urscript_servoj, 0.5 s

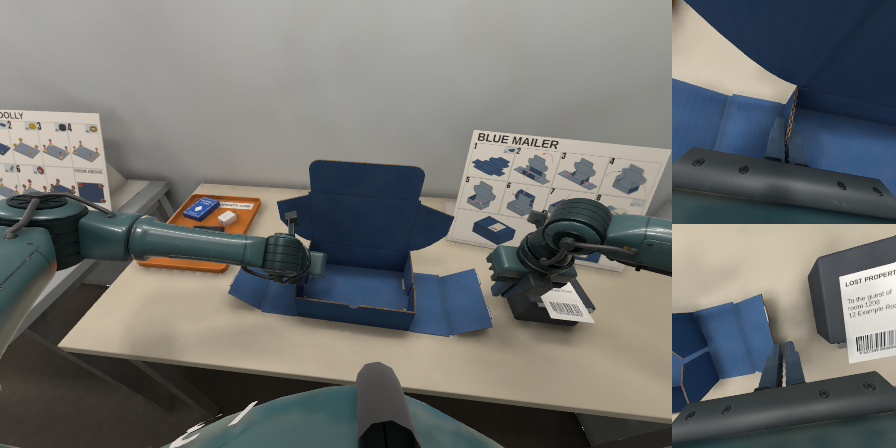R joints 94 61 -109 112 -103 68 55, 447 -274 91, 17 1 -98, 0 -100 -1, 6. L joints 75 39 -105 111 -146 67 88, 495 133 39, 57 -2 -82, -3 -100 0, 2. Torso joints 400. Base. Camera 111 11 534, 74 10 -67, 14 -99 0
servoj([1.6324, 1.0575, -1.9084, 1.9570, -1.7923, 1.1861, 0.9524]) # right
rq_move(241) # right
servoj([1.3174, 0.6836, -1.8252, 1.9397, -2.5508, 1.1658, 1.5292]) # left
rq_move(250) # left
set_torso([0.400])
set_base([0.000, 0.000, 0.0000])

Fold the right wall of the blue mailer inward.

servoj([1.5371, 1.0218, -1.9165, 1.9228, -1.8486, 1.1040, 0.9820]) # right
rq_move(213) # right
servoj([1.2812, 0.6787, -1.8436, 1.9347, -2.6658, 1.1694, 1.5869]) # left
rq_move(255) # left
